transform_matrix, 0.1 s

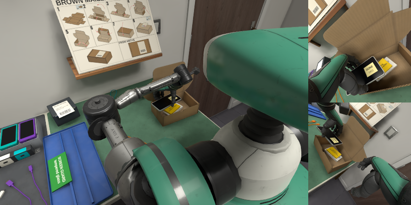R 465 -312 1023, 15 9 -98, 84 52 17, 66, tips 15 6 124, 24 87 126, 7 87 126, -10 40 66, -21 39 60. L 498 -48 972, -2 0 -100, -98 -22 2, 63, tips 15 -7 124, 21 -85 125, 4 -85 125, -12 -85 122, -28 -81 109. Base. Camera -72 279 1502, 70 -32 -64, -43 -90 -2
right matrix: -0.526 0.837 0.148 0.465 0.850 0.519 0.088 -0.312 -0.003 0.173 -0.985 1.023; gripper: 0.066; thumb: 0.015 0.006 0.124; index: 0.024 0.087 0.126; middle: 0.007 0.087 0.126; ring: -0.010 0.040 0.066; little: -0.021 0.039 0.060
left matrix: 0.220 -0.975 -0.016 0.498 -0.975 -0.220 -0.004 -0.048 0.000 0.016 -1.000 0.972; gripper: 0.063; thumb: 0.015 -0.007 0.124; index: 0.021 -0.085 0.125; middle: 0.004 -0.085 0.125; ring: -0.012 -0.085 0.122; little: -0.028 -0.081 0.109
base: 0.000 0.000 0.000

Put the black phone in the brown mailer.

right matrix: -0.526 0.837 0.150 0.465 0.850 0.518 0.089 -0.312 -0.003 0.174 -0.985 1.024; middle: 0.007 0.088 0.125; little: -0.022 0.039 0.059
left matrix: 0.267 -0.964 -0.007 0.508 -0.964 -0.267 -0.008 -0.094 0.006 0.009 -1.000 0.964; gripper: 0.048; thumb: 0.015 -0.029 0.122; index: 0.021 -0.073 0.124; middle: 0.004 -0.078 0.124; ring: -0.012 -0.082 0.122
